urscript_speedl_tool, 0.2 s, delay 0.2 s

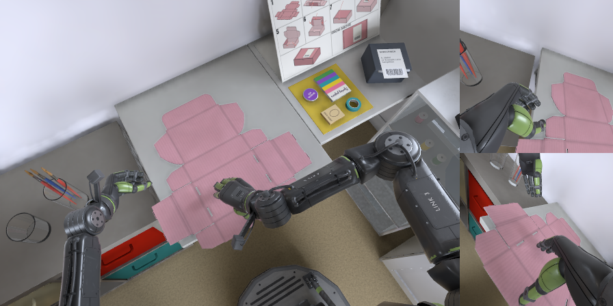R -10 867 197, 2 100 0, -78 1 62, 96, tips 15 -12 123, 21 106 124, 4 106 125, -13 107 122, -28 104 102. L -263 832 263, 70 61 37, 68 -42 -60, 30, tips 15 -25 124, 21 -70 126, 4 -69 125, -12 -70 122, -27 -72 109. Base. Camera 903, -2 92 38, 100 2 0

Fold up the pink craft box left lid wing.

speedl(in_tool([0.000, -0.005, 0.046, -0.17, -0.06, 0.01]), a=5) # right
rq_move(0) # right
set_thumb([0.000, 0.000, 0.000]) # right
set_index([0.000, 0.000, 0.000]) # right
set_middle([0.000, 0.000, 0.000]) # right
set_ring([0.000, 0.000, 0.000]) # right
set_little([0.000, 0.000, 0.000]) # right
speedl(in_tool([0.077, -0.034, 0.009, -0.17, 0.97, -0.72]), a=5) # left
rq_move(175) # left
set_thumb([0.000, 0.000, 0.000]) # left
set_index([0.000, 0.000, 0.000]) # left
set_middle([0.000, 0.000, 0.000]) # left
set_ring([0.000, 0.000, 0.000]) # left
set_little([0.000, 0.000, 0.000]) # left
set_base([0.000, 0.000, 0.00])
